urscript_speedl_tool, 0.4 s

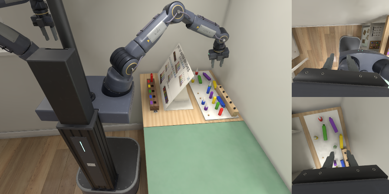R 454 601 974, 20 97 17, 98 -18 -9, 40. L -540 383 939, 0 100 0, 100 0 -6, 40. Base. Camera 806, -1 67 74, 100 2 0

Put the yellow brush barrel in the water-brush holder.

speedl(in_tool([-0.003, 0.014, 0.248, -0.06, 0.03, 0.05]), a=5) # right
rq_move(163) # right
speedl(in_tool([0.001, 0.000, 0.000, 0.01, 0.00, 0.00]), a=5) # left
rq_move(161) # left
set_base([0.000, 0.000, 0.000])
